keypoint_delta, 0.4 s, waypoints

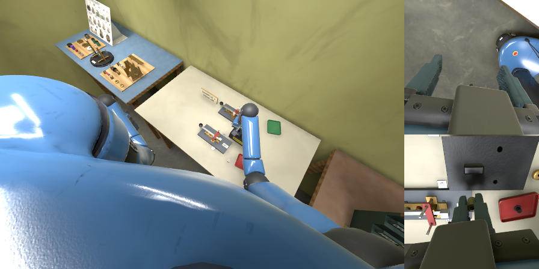R 218 735 364, 1 100 0, 88 -1 -48, 14. L -451 732 412, 0 100 0, 93 0 -37, 94. Base. Camera 855, 0 90 43, 100 0 0

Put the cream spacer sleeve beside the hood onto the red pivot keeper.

R409499526508500489489501512 L500500500 B500500500
